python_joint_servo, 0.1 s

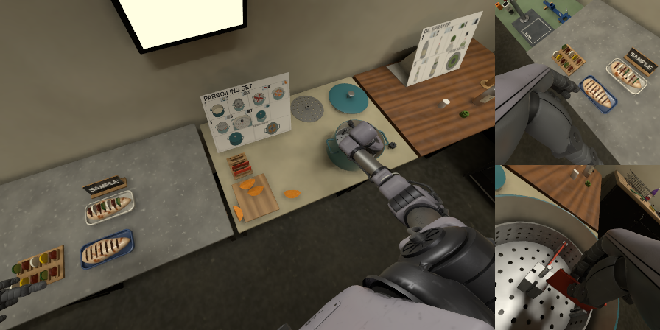R joints -5 43 62 7 -72 106, 269 -728 109, -2 -2 -100, -36 -93 2, 0, tips 15 40 124, 21 54 125, 5 53 125, -12 42 56, -28 40 51. L joints -11 99 134 73 -66 118, 426 385 446, 3 -51 -86, -47 -77 44, 96, tips 15 12 123, 26 -105 124, 5 -106 125, -16 -106 122, -40 -102 103. Torso joints 693. Base. Head -35 66. Camera 209 -34 933, 33 -23 -91, -57 -82 0
right.servo_j([-0.084, 0.745, 1.091, 0.126, -1.263, 1.847])
right.gripper.move(0.000)
right.move_thumb(0.015, 0.040, 0.124)
right.move_index(0.021, 0.054, 0.125)
right.move_middle(0.005, 0.053, 0.125)
right.move_ring(-0.012, 0.042, 0.056)
right.move_little(-0.028, 0.040, 0.051)
left.servo_j([-0.188, 1.732, 2.345, 1.269, -1.154, 2.065])
left.gripper.move(0.096)
left.move_thumb(0.015, 0.012, 0.123)
left.move_index(0.026, -0.105, 0.124)
left.move_middle(0.005, -0.106, 0.125)
left.move_ring(-0.016, -0.106, 0.122)
left.move_little(-0.040, -0.102, 0.103)
torso.move(0.693)
base.move(0.000, 0.000, 0.000)
head.move(-0.612, 1.152)

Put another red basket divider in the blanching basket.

right.servo_j([-0.069, 0.731, 1.061, 0.110, -1.245, 1.844])
right.move_thumb(0.017, 0.053, 0.119)
right.move_index(0.020, 0.047, 0.122)
right.move_middle(0.005, 0.047, 0.122)
right.move_ring(-0.012, 0.042, 0.055)
right.move_little(-0.027, 0.040, 0.051)
left.servo_j([-0.187, 1.731, 2.345, 1.270, -1.155, 2.064])
